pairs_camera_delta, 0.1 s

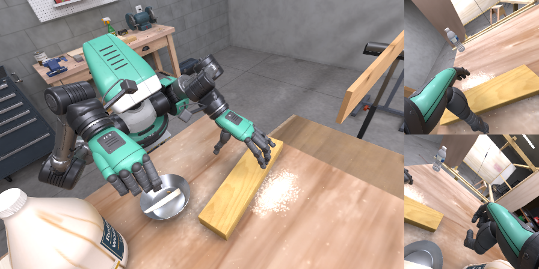R -103 103 417, 29 80 52, 66 22 -71, 10, tips 18 29 107, 17 65 108, 6 44 74, -10 40 66, -21 39 59. L 104 66 577, 16 82 54, -83 -18 52, 96, tips 18 26 116, 21 -114 120, 4 -114 120, -12 -115 117, -30 -123 86. Camera 872, -15 -73 -66

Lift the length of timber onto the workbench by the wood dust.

R: position x=+0 y=+0 z=+0 grip=+1 thumb thumb_x=+0 thumb_y=+0 thumb_z=+0 index index_x=+0 index_y=+0 index_z=+0 middle middle_x=+0 middle_y=+0 middle_z=+0 ring ring_x=+0 ring_y=+0 ring_z=+0 little little_x=+0 little_y=+0 little_z=+0 | L: position x=-10 y=-22 z=+0 rotation rx=+0.1 ry=+0.0 rz=+0.1 thumb thumb_x=-2 thumb_y=-5 thumb_z=+2 index index_x=+0 index_y=+0 index_z=+0 middle middle_x=+0 middle_y=+0 middle_z=+0 ring ring_x=+0 ring_y=-1 ring_z=+0 little little_x=+1 little_y=+4 little_z=+4
